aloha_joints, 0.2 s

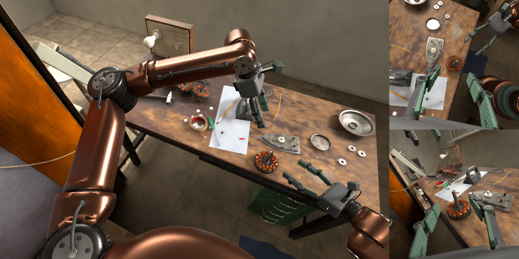R joints 46 83 -70 120 42 14 24, 608 -179 131, 49 83 -26, 86 -51 0, 75. L joints 96 50 -60 94 108 -77 -19, 670 8 296, 4 -48 -88, -100 -9 1, 70. Torso joints 278. Camera 159 30 846, 52 25 -82, 43 -91 0
[1.675, 0.880, -1.045, 1.635, 1.883, -1.341, -0.338, 0.50, 0.799, 1.453, -1.224, 2.097, 0.737, 0.250, 0.415, 0.54, 0.278]

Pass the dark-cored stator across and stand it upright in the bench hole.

[1.676, 0.881, -1.045, 1.636, 1.882, -1.341, -0.337, 0.50, 0.806, 1.458, -1.233, 2.096, 0.732, 0.259, 0.421, 0.54, 0.278]
